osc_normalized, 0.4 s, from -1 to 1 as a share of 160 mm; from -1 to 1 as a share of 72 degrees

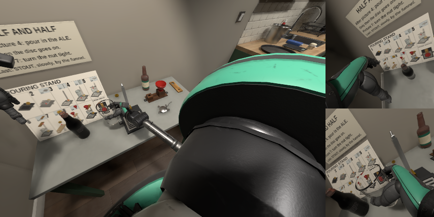R 543 -180 139, 66 67 -34, 71 -71 -1, 72, tips 15 4 124, 21 92 125, 4 91 125, -12 89 122, -28 88 109. L 584 63 331, 0 0 -100, -100 0 0, 96, tips 15 12 123, 21 -106 124, 4 -106 125, -13 -107 122, -28 -104 102. Base. Head -50 47. Camera 73 -61 626, 40 -53 -75, -77 -64 4

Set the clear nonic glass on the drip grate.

[-0.285, -0.431, 0.025, 0.000, 0.000, 0.000, -0.21, 0.000, 0.000, 0.000, 0.000, 0.000, 0.000, 0.000, 0.000, 0.000, 0.000, 0.000, 0.000, 0.000, 0.000, 0.000, 0.000, 0.000, 0.000, 0.000, 0.000, 0.000, -1.00, 0.000, 0.000, 0.000, 0.000, 0.000, 0.000, 0.000, 0.000, 0.000, 0.000, 0.000, 0.000, 0.000, 0.000, 0.000, 0.000, 0.000, 0.000, 0.000, 0.000]
